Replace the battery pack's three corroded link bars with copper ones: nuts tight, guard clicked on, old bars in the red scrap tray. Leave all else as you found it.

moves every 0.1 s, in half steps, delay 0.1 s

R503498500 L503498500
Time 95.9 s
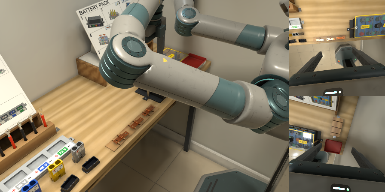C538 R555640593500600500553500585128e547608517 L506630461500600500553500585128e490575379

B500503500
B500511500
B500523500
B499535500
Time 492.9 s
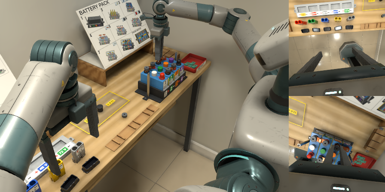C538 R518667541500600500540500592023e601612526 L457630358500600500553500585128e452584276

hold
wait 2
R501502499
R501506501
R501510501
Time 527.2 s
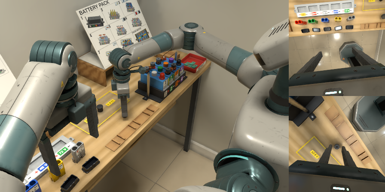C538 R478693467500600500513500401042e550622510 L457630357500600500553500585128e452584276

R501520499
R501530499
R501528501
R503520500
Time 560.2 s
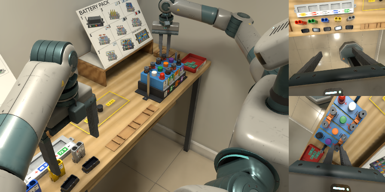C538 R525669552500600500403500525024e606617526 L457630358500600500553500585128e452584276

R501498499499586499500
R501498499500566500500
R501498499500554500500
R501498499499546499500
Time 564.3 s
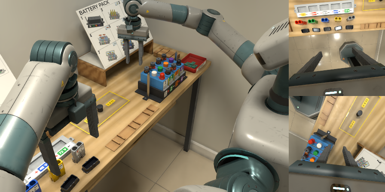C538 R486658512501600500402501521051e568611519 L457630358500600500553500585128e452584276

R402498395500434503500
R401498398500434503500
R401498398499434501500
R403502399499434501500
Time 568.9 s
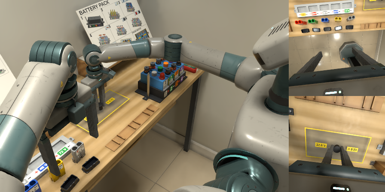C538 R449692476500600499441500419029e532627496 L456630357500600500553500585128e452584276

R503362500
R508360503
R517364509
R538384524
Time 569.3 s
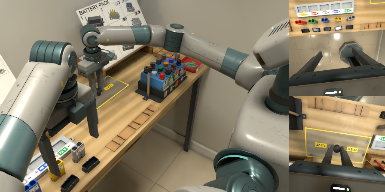C538 R449671476500600500441500419029e532615496 L457630357500600500553500585128e452584275

R561410544e548440534
R587446563e578450558
R603472575
R613488580
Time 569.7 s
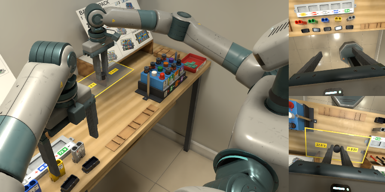C538 R457654482499600501441500419029e539605501 L456630357500600500553500585128e452584276

R614496581
R616498583
R616498583
R617498581
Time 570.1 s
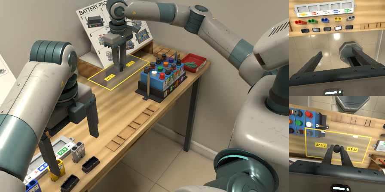C538 R475653495499600500441500419029e558604513 L457630357500600500553500585128e452584276

R616496580
R616496580
R614498581
R614498581
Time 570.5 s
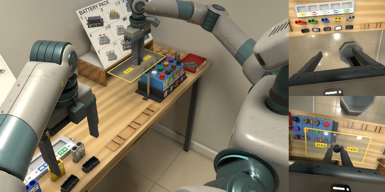C538 R495653509499600500441500419029e577606521 L457630357500600500553500585128e452584276

R613498580
R607498574e599504515
R596502566e586508510
R570516548e565510506
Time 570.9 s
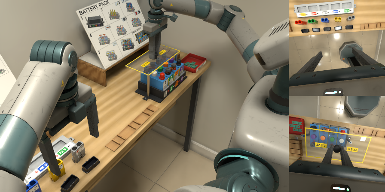C538 R513654523499600500441500419029e596609525 L457630358500600500553500585128e452584276

R547530530
R523536514
R510528504
R503516500
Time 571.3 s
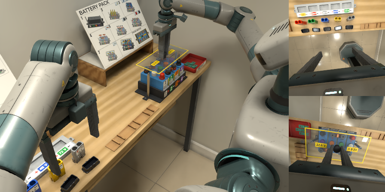C538 R523658529500600500441500419029e606611526 L457630358500600500553500585128e452584276

hold
hold
hold
hold
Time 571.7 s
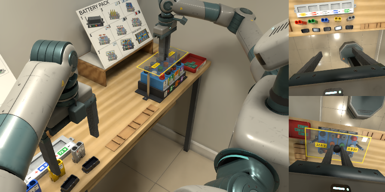C538 R523660530500600500441500419029e607612526 L457630358500600500553500585128e452584276

hold
R500496497
R499496496
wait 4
R503500497
R504506499
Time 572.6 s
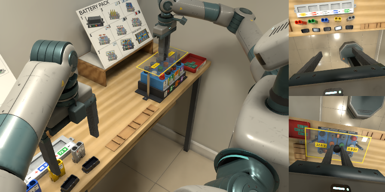C538 R523660529500600500441500419029e606612526 L457630358500600500553500585128e452584276

R504510499
R503512500
R501512499
R501512499
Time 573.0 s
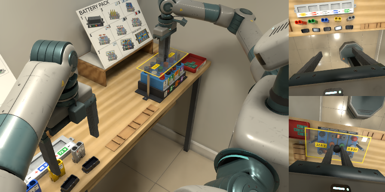C538 R523662529500600500441500419029e607613526 L457630358500600500553500585128e452584276

R500508497
R501504499
hold
hold
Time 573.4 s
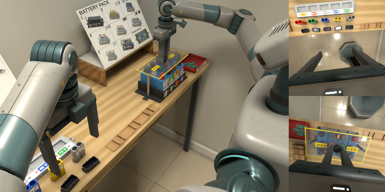C538 R523664529500600500441500419029e607613526 L457630357500600500553500585128e452584276

R501508499
R501514499
R501520499
R501524499
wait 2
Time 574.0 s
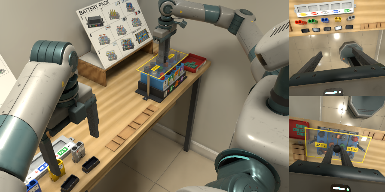C538 R523664529499600501441500419029e607613526 L457630357500600500553500585128e452584276

R501518499
R501510499
R501506499
R501500499
R501496499
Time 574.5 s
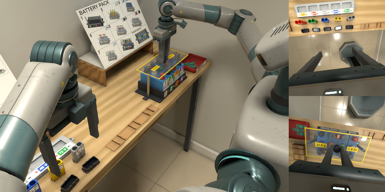C538 R523664529499600501441500419029e607614526 L457630357500600500553500585128e452584276

R501492499
hold
hold
hold
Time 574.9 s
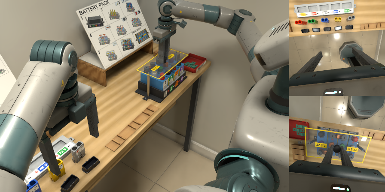C538 R523664529500600500441500419029e607614526 L457630358500600500553500585128e452584276

R501496499500500500531
hold
hold
hold
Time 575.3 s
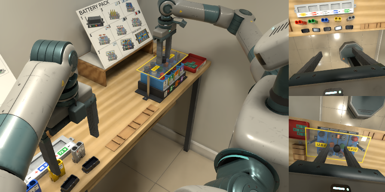C538 R523663529500600500441500419060e607613526 L457630358500600500553500585128e452584276

hold
hold
R501486496
R501468496
R501434496
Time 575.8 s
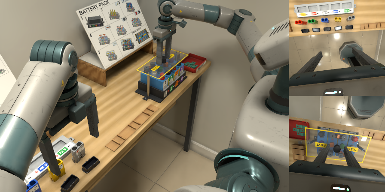C538 R523663529500600500441500419060e607613526 L457630358500600500553500585128e452584276

R500406492500500500540e479460496
R494388475500500500540e479430490
R489388455500500500540e475414486
R488402439500500500530e475414483
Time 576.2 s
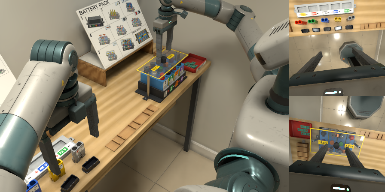C538 R523651528500600500441500419090e605607526 L457630358500600500553500585128e452584276

R488420436e477426483
R490444448e480446486
R495462463
R497480480
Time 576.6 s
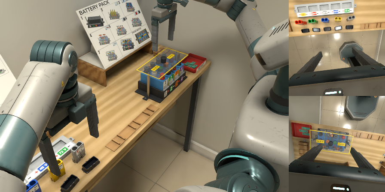C538 R520636519500600500441500419120e602594523 L457630357500600500553500585128e452584276

hold
hold
hold
hold
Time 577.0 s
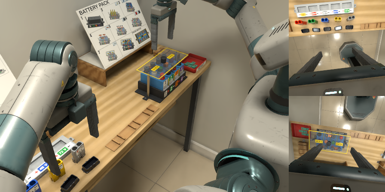C538 R520634516500600500441500419120e601592522 L457630358500600500553500585128e452584276

hold
hold
hold
hold
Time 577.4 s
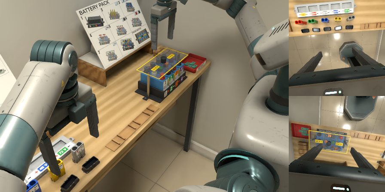C538 R520634516500600500441500419120e601592522 L457630358500600500553500585128e452584276

hold
hold
hold
hold
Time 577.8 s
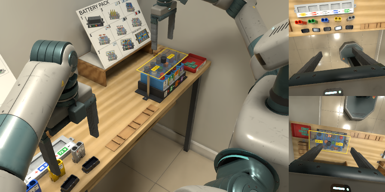C538 R520634516500600500441500419120e601592522 L457630358500600500553500585128e452584276

done
